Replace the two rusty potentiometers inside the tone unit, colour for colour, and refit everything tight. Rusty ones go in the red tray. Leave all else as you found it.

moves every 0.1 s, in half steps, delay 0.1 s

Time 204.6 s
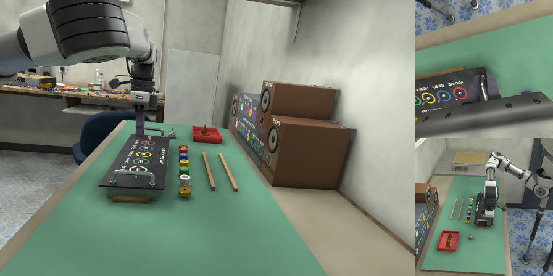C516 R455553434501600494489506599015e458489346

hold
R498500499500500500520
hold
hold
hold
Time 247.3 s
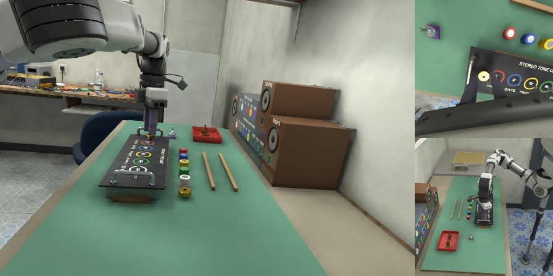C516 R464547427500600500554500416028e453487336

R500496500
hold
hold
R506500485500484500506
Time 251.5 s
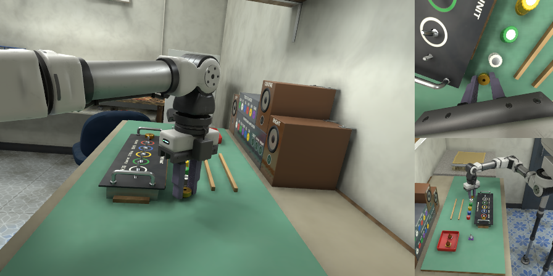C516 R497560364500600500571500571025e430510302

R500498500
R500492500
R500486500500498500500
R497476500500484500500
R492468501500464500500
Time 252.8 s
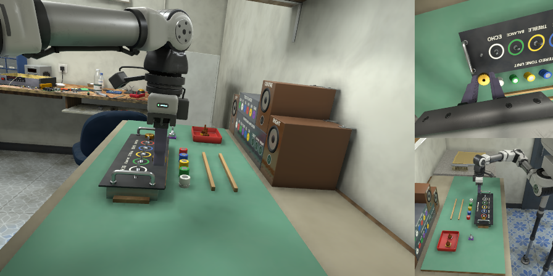C516 R481544364500600500479501598024e421498297

R462498501502434501500
R474506501500452500500
R487506500499474502500
hold
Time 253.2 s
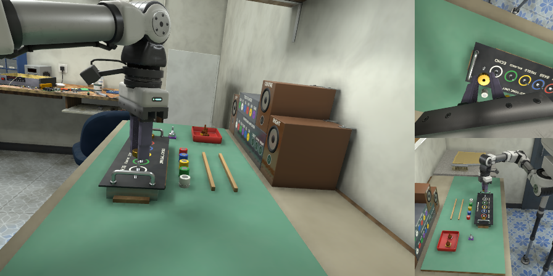C516 R473543364500600500436500577024e417502294

hold
hold
hold
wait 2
R500510497
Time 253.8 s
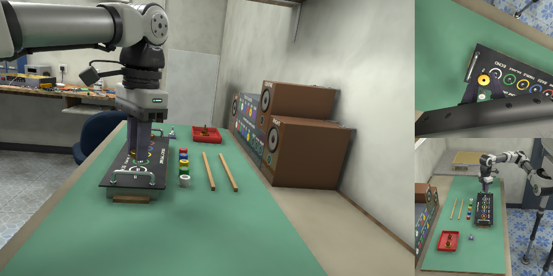C516 R472543364500600500433500574024e417503294

R498520496
R498526496
R500526497
R500522500
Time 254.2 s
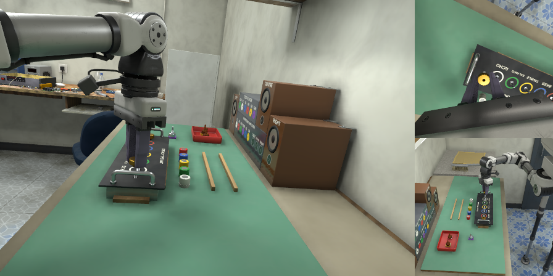C516 R472547363500600500433500574024e416505294

R500520500
R500518500
R500516500
hold
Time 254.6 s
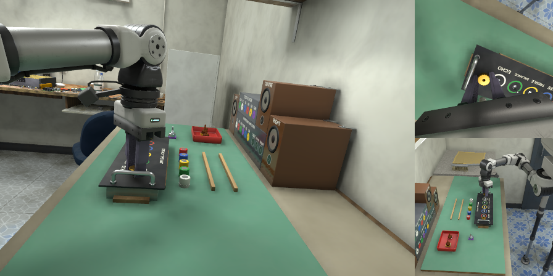C516 R472551363500600500433500574024e416507293

hold
R500506500500526500500
R500506500500558500500
R500506500500584500500
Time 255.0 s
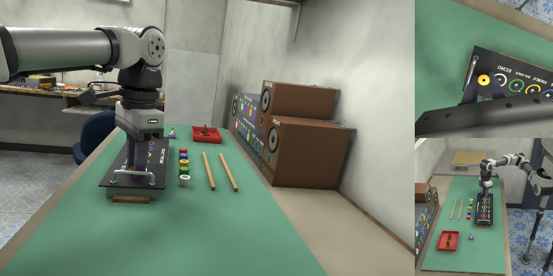C516 R472551363500600500443500582024e416507293

R502506501500602500500
R500504503498610499500
R500504503498612499500
R499504502498614499500
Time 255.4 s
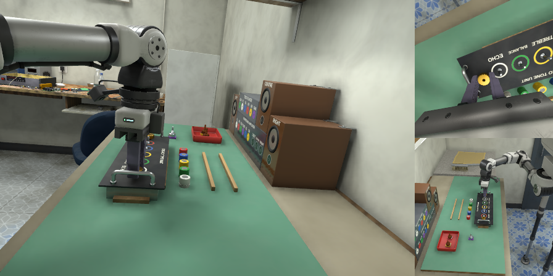C516 R472551363500600500512500599024e415502293

R499504502498614499500
R499504502498612499500
R500504503500612500500
R500504503500612500500
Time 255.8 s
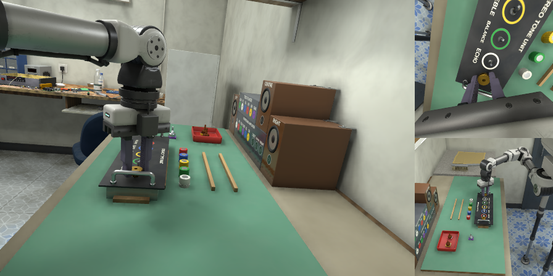C516 R472551363500600500581500559024e413496294

R500504503500612500500e490456510
R500504503500612500500e491462508
R500504503498614499500e500496500
R500504503498614499500
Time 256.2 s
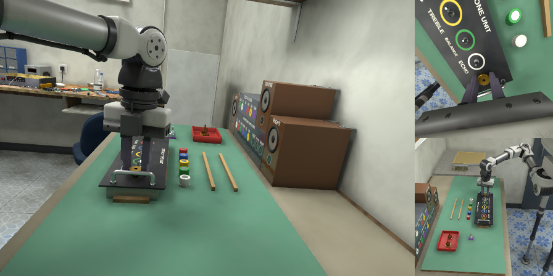C516 R472551363500600500598500481024e411488296

R500504503500612500500e500500500
R500504503500612497500e500506497
R500504503498612499500e500498500
R500504503500612500500e503504500
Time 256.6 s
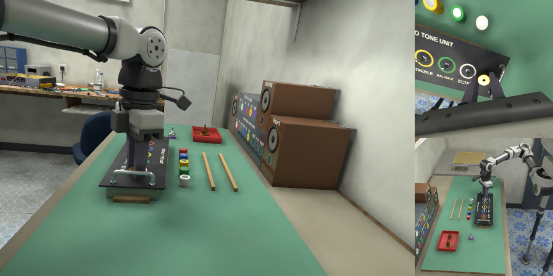C516 R472552363500600500554500416024e411488296

R500504503500614497500e498500499
R500504503498614499500e500502497
R500504503500612500500e501504498
R500504503500612500500e500498500
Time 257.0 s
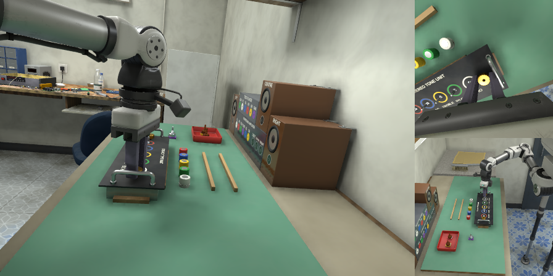C516 R472552363500600500475500403024e411488296

R500504503498612499500e503504500
R500504503498612499500
R500502503500612500500e500500500
R499502502500614500500e501506498
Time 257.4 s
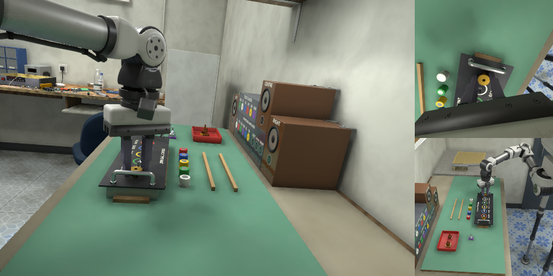C516 R472552363500600500413500452024e411487296

R500502503500610500500
R500502503500594500500
R500502503500574500500
R500502503500544500500e498490503
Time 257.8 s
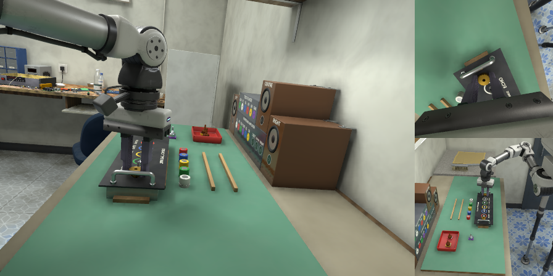C516 R472552363500600500402500522024e411485297

hold
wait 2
R500502503500500500510
R500502503500500500504
hold
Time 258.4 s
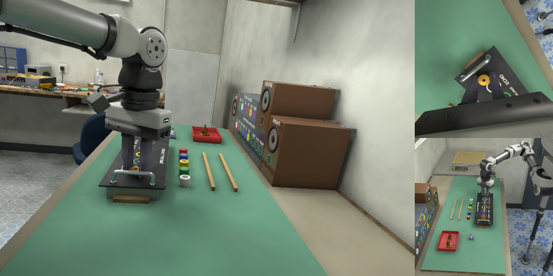C516 R472552363500600500406500534024e410484297

hold
R500502500500486500500
R498500499500460500500
R500500500500432500500
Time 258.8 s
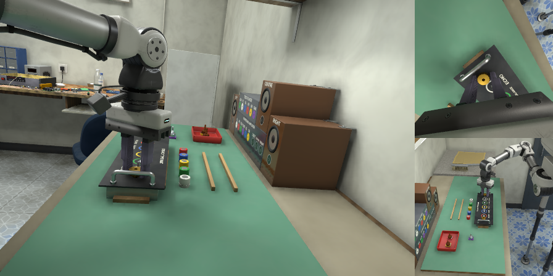C516 R472552364500600500405500531028e411484297

R500500500500408500500
R500500500500394500500
R501500498500390500500
R500498500500390500500
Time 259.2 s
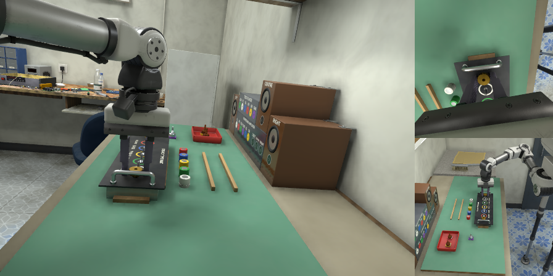C516 R472552364500600500405500469028e412490295

R500498500502390501500e509540492
R500500500502390501500
R500502500500390500500
R500500500500390500500
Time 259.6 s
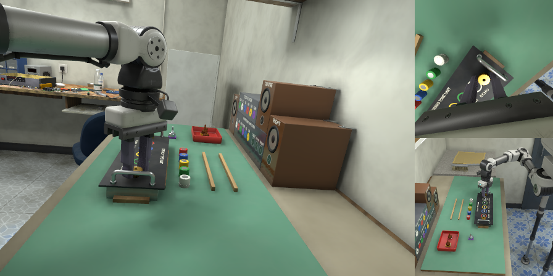C516 R472552364500600500456500410028e413498294

R501500498500390500500
R503500500500390500500
R500500500500388500500
R501500498500390500500e504514501
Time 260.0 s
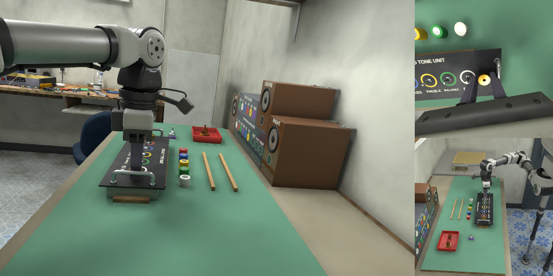C516 R472552364500600500535500406028e415504293

R504500501502388501500e498496499
R505500504502386501500
R502500501502386501500
R500500500500388500500e497498498
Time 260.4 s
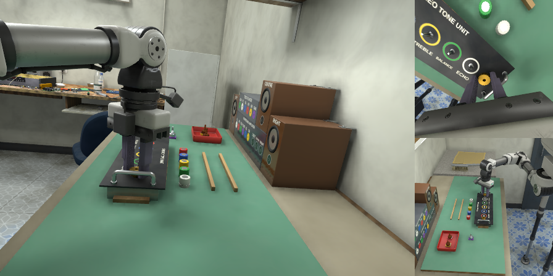C516 R472552364500600500592500460028e415505293

R500500500500390500500e494486498
R498500499499390502500
R498500499500390503500
R500500500502390501500e497490500
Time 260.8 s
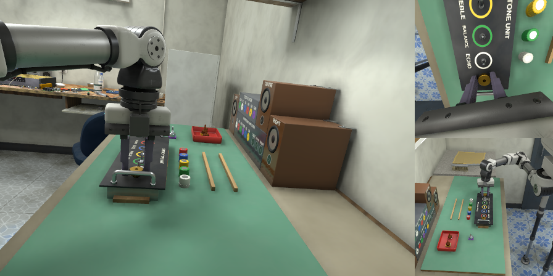C516 R472552363500600500592500540028e415506293

R502500501500390500500
R500498500500388500500
R500500500502388501500e500506500
R501500498500390500500e496482502
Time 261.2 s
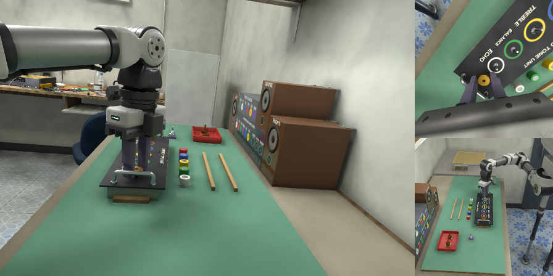C516 R472552364500600500534500594028e416506293

R500500500500390500500
R500500500500400500500
R500500500500416500500
R504500501500442500500
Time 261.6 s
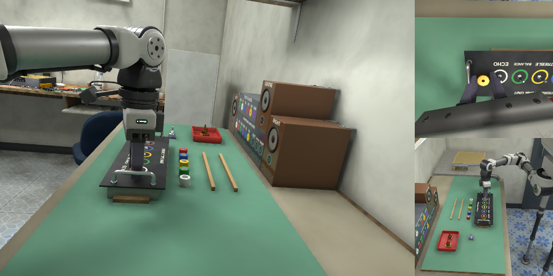C516 R472552363500600500458500591028e415507293

R506500502500472500500
hold
hold
hold
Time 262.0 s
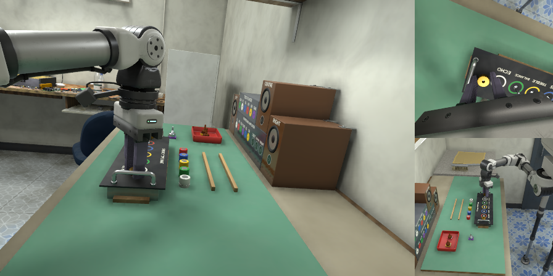C516 R472552363500600499437500577028e416508293

hold
hold
R503500502501500498471
hold
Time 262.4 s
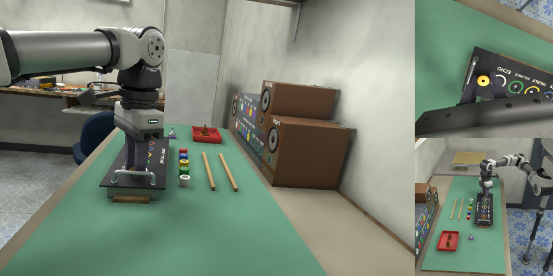C516 R472552363500600499436500577028e416508293

hold
hold
R499500502500518500500
R499500502502556501500
